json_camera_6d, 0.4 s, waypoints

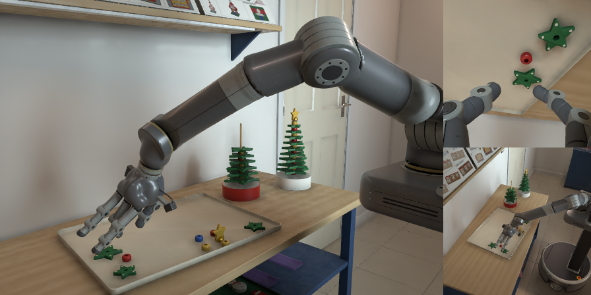R -237 203 965, -36 82 45, -58 18 -79, 48, tips 0 -37 176, 30 124 157, 0 34 178, -30 123 158. Base. Camera 482, -1 -98 -20
{"arm": {"position": [-0.237, 0.203, 0.965], "rotation": [0.727, 0.547, -0.415, -0.584, 0.175, -0.792], "gripper": 0.048, "thumb": [0.000, -0.037, 0.176], "index": [0.030, 0.124, 0.157], "middle": [0.000, 0.034, 0.178], "ring": [-0.030, 0.123, 0.158]}, "base": [0.000, 0.000, 0.000]}

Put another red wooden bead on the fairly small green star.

{"arm": {"position": [-0.248, 0.236, 0.959], "rotation": [0.727, 0.550, -0.411, -0.580, 0.171, -0.797], "gripper": 0.048, "thumb": [0.000, -0.037, 0.176], "index": [0.030, 0.124, 0.157], "middle": [0.000, 0.034, 0.178], "ring": [-0.030, 0.125, 0.157]}, "base": [0.000, 0.000, 0.000]}
